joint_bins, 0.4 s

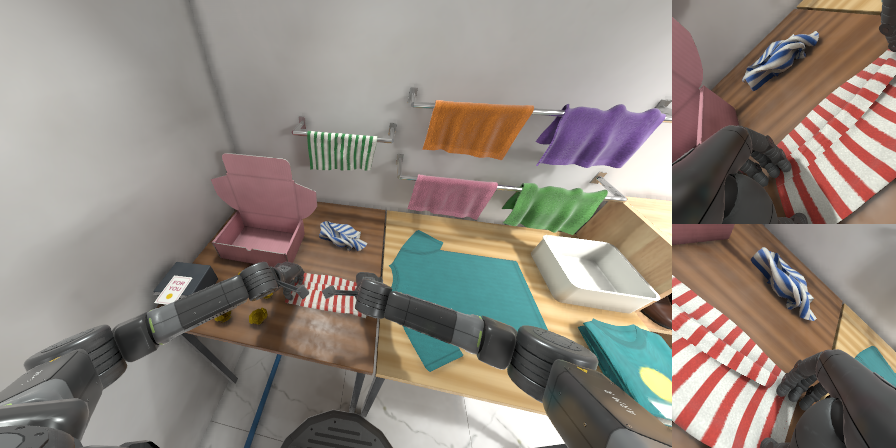R joints 48 19 -82 93 13 -74 78, 462 -11 775, 2 1 -100, 100 4 2, 46, tips 15 16 124, 21 76 125, 4 79 124, -13 76 122, -27 78 110. L joints 30 45 -56 102 22 -56 46, 464 201 776, 2 0 -100, -99 17 -2, 46, tips 15 -17 124, 21 -76 125, 4 -79 125, -13 -76 122, -28 -79 109. Torso joints 338. Base. Head 8 42. Camera 80 13 1436, 72 10 -68, 14 -99 0

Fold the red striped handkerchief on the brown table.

129 127 129 124 129 130 126 198 127 124 128 128 130 128 128 130 129 128 130 128 127 132 128 130 126 128 124 129 129 126 244 129 142 126 128 121 128 128 124 129 128 120 128 127 119 127 128 128 128 128 128 128
